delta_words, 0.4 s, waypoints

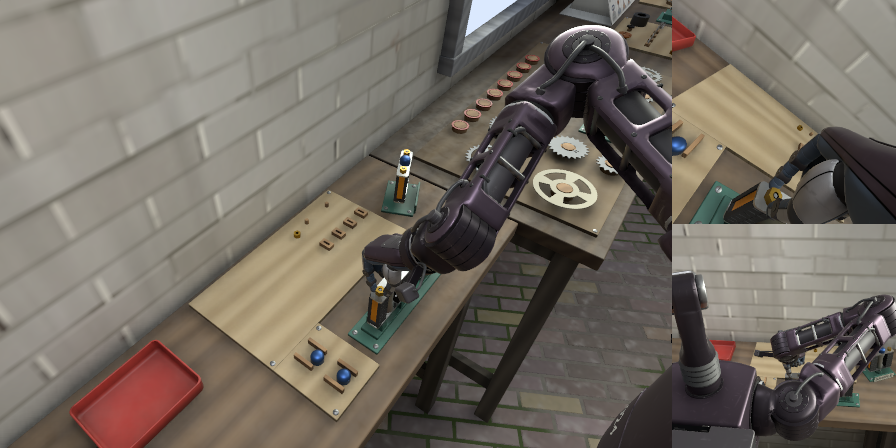R 71 564 436, 0 100 0, -68 0 73, 2, tips 9 28 105, 17 47 106, 6 38 59, -9 35 52, -18 34 47. Base. Camera 1536, 0 70 71, 100 -1 0

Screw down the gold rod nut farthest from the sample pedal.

R up 1 cw 1 close 2t505499499i496501500m500500499r500500499l500500500 B500500500
